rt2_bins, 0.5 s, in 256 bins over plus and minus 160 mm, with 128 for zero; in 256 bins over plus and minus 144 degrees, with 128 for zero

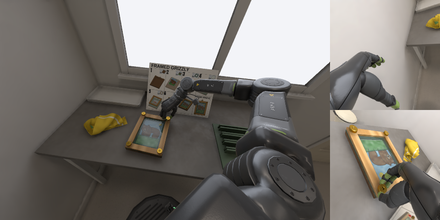R 427 -341 49, 0 1 -100, 21 98 1, 16, tips 15 30 124, 24 63 125, 5 61 125, -10 42 56, -22 42 51. L 297 406 349, 0 0 -100, -100 0 0, 96, tips 15 12 123, 21 -106 124, 4 -106 125, -13 -107 122, -28 -104 102. Base. Head -36 40. Camera 107 -50 542, 55 -45 -71, -59 -81 6

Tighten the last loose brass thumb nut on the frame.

0 128 128 128 128 128 128 195 126 115 131 129 136 130 127 134 131 128 128 128 128 128 128 128 128 128 128 128 128 0 128 128 128 128 128 128 128 128 128 128 128 128 128 128 128 128 128 128 128 128
